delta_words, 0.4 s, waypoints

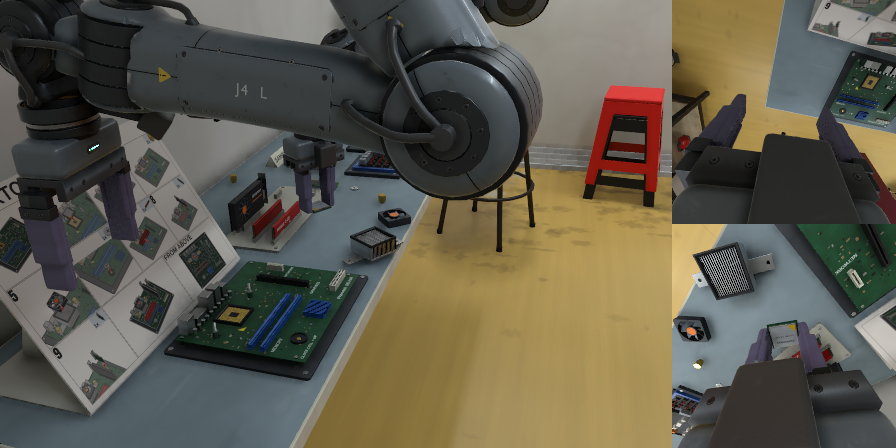R -56 453 1063, 0 100 1, -81 0 -58, 36. L -252 285 571, 0 100 0, 27 0 96, 94. Base. Camera 550, -2 42 91, 100 5 0

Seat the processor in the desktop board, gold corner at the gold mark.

R left 73 up 4 near 149 ccw 23 close 6 L right 0 B500500500
